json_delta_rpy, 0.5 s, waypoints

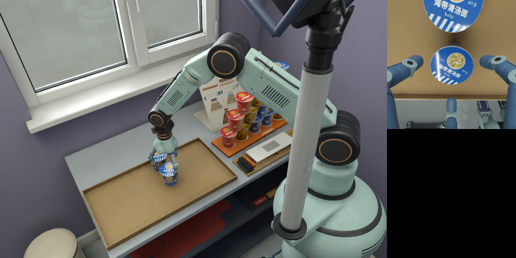R 457 312 119, 0 0 -100, -49 -87 0, 91, tips 0 -54 146, 46 27 146, -46 27 146. Base. Camera -333 659 1014, 65 -39 -65, -55 -84 -4

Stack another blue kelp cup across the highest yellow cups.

{"arm": {"position": {"x": 1.0, "y": 0.4, "z": -49.1}, "rotation": {"roll": 0.2, "pitch": -0.1, "yaw": -0.1}, "thumb": {"thumb_x": 0.0, "thumb_y": -0.2, "thumb_z": 0.0}, "index": {"index_x": -0.2, "index_y": -0.1, "index_z": 0.0}, "middle": {"middle_x": -0.8, "middle_y": -0.2, "middle_z": -0.2}}}
